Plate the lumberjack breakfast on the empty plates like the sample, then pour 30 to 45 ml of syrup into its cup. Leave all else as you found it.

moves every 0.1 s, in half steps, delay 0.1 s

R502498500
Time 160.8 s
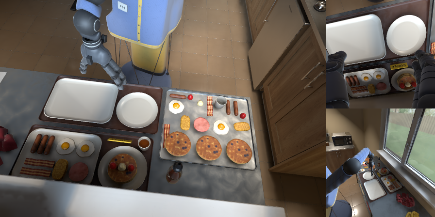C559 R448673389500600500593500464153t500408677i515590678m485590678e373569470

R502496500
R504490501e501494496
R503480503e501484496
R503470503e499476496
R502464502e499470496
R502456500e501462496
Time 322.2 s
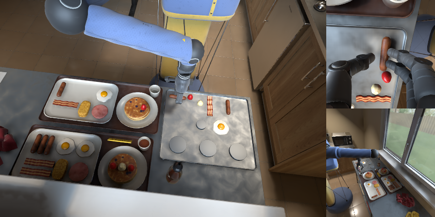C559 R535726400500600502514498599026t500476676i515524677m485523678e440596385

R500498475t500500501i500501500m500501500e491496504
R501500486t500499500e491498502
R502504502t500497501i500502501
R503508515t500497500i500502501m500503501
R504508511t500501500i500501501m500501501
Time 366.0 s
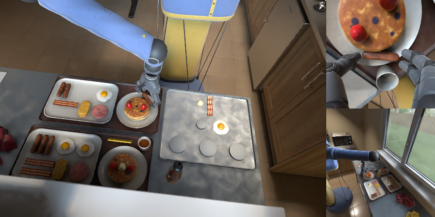C559 R495724397492600502443494582092t500443677i515557679m485557678e410585405

R501500506502498500500t500499500i500500499m500500499
R501500506502496502500t500503500i500498500m500498500
R498500508503494503500m500498500
R496500509503492503500i500498500e505496497
R493498511505490503500t500503500i500497500m500497500
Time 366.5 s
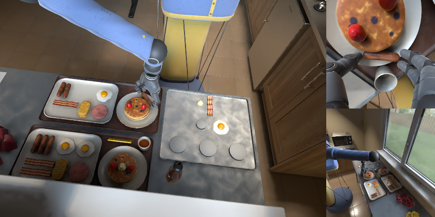C559 R494725398491600503441493581083t500447677i515553678m485552678e410586405

R491498514505488503500
R488498516503488503500t500501500i500499500m500499500
R486498517503486503500
R486498515503486505500
R486498515505486505500
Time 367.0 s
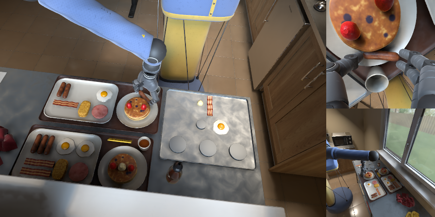C559 R491725401489599505433489574081t500448677i515552678m485550678e410584405

R485498513505484505500
R482498514505484505500
R483498512503486505500
R483496511503486505500
R485496511503486505500
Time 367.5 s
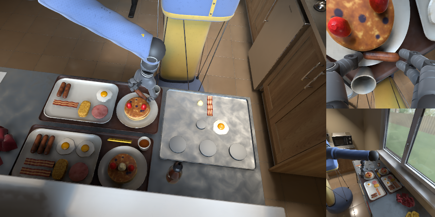C559 R486725404484599506425484564081t500448677i515552678m485550678e410584405

R485496511503488505500
R486496509503488503500
R486498507503490503500
R488498506501492504500
R491496504501492504500e502494498
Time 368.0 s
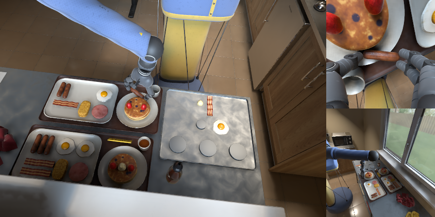C559 R482724406481598507419480555081t500447677i515552678m485550678e408583407

hold
hold
R501498504t500499500i500501500m500502500
R499498504t500497500i500503500m500505500
R497494503t500495500i500504500m500506500
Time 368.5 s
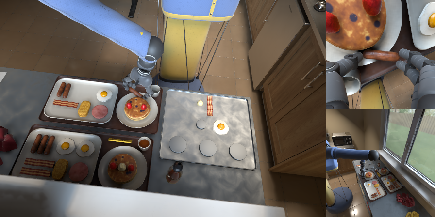C559 R481724406479598507417479552082t500447677i515552678m485550678e409582406

R500490502t500496500i500504500m500505500
R502484502t500497500
R502478502
R502464502500504500500
R502454500500510500500t500504500i500496500m500496500
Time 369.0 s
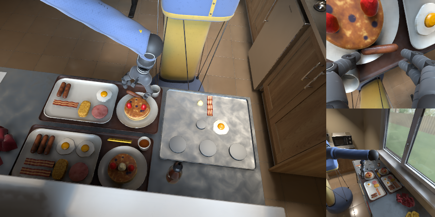C559 R480721407479598507417479552092t500442677i515556678m485556678e408580407

R502462500498520498500t500512500i500488500m500488500
R502480500499530496500t500512500m500488500e473490527
R502490502499536496500t500512500i500488500m500488500
R500492500498538498500t500512500i500488500m500488500
R500492500497538497500t500512500i500488500m500488500
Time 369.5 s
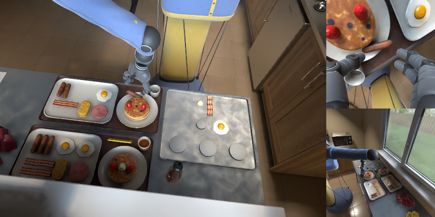C559 R480714407483598510429481568068t500454677i515545678m485544678e404576412

R502492500497536497500t500512500i500488500m500488500
R502492502497536495500t500504500i500497500m500498500
R502494502497536495500t500503499i500497499m500497499e472506533
R500494502497536497500t500503500i500496500m500496500
R500492502497536497500t500505500i500495500
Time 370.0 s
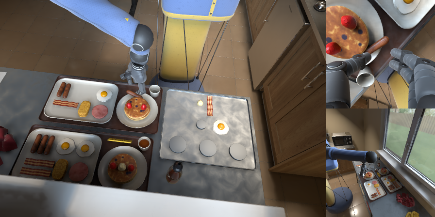C559 R480713406490599512455485588043t500467676i515532678m485532678e397577419

R502492500495536497500i500495500m500496500
R502494502494536499500i500498500m500499500
R502494502496536499500t500503499i500498499m500497499e480504524
R502494502496536499500t500501500i500499500m500499500
R502492502496536499500t500502500i500498500m500498500
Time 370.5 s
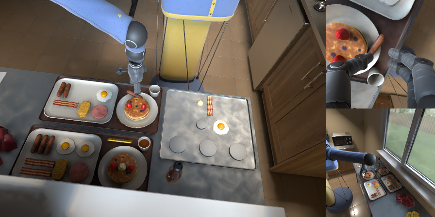C559 R480712406496599510486490598033t500472676i515527678m485527678e392578425

R500492502494536499500
R500492502494536499500t500499500i500500501m500500501e479506528
R502494502494536499500i500501500e482504525
R504494501496536499500
R502492500496536501500
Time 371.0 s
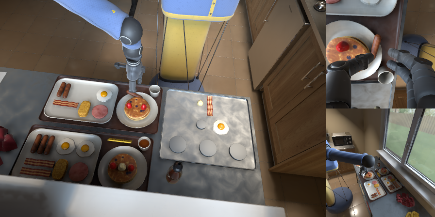C559 R479711406500600506519494598031t500473676i515526678m485526678e388579430

R500492500496536501500m500500499
R500492502494536501500
R502492502496530501500e491498512
R502492502498522502500
R502494500498512502500
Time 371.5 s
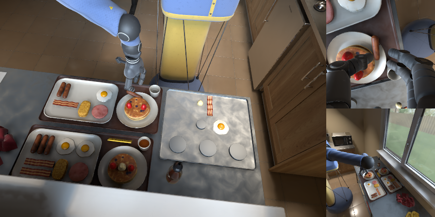C559 R479709406501600502549498587032t500472676i515526678m485526678e386579433

hold
hold
R503498503500500500500
hold
R496502499504498499500
R485508493512492501500
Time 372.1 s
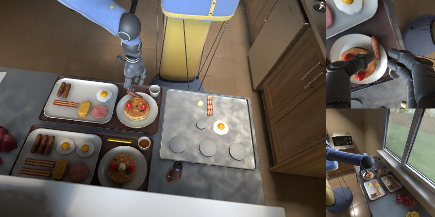C559 R479709406500600501554499584032t500472676i515526678m485526678e386579433

R480516489518486502500
R478520487522484503500
R480526489524484503500
R483530494521486505500
R490534500516490504500e522512468
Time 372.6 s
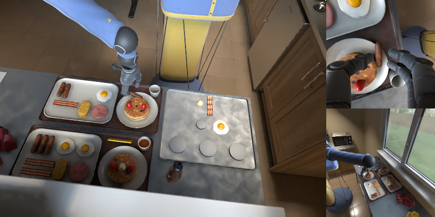C559 R474714404498598517544485588032t500472676i515526678m485526678e389580428

R494534507e512518484
R498530510e501518496
R500524510
R501514506
R501506504
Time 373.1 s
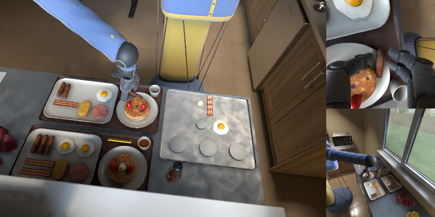C559 R472723405496597524541479589032t500472676i515526678m485526678e393584423

hold
Rt500503500i500496500m500497500
Rt500504500i500495500m500496500
Rt500504500
Rt500504500i500495500m500496500
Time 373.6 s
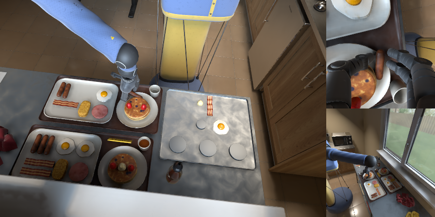C559 R472724405496597524541480589027t500474676i515524678m485524678e393584423

Rt500504500i500496500m500496500
Rt500504500m500496500
Rt500501500m500499500
Rt500503499i500497499m500498499
Rt500503499
